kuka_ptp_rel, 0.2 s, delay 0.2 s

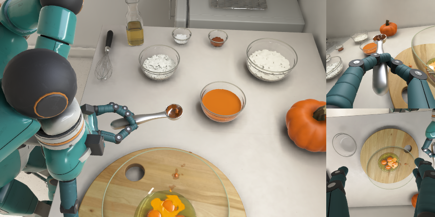R joints 169 80 -112 81 -52 115 124, 427 -315 355, 0 0 -100, 0 100 0, 126, tips 0 -75 146, 12 74 147, -12 74 147. L joints 154 12 -102 108 -107 107 36, 457 -62 179, 90 34 -27, 27 -93 -26, 4, tips 0 17 145, 12 10 139, -12 -18 146. Torso joints 417. Camera 565 -531 834, -3 62 -79, 100 6 0

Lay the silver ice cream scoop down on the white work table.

R: PTP_REL {A1 0.02, A2 0.10, A3 0.00, A4 0.16, A5 0.01, A6 -0.02, A7 0.07}
L: PTP_REL {A1 -0.82, A2 -2.80, A3 -5.16, A4 -0.84, A5 5.15, A6 -1.73, A7 6.67}
L: GRIP(0.2)
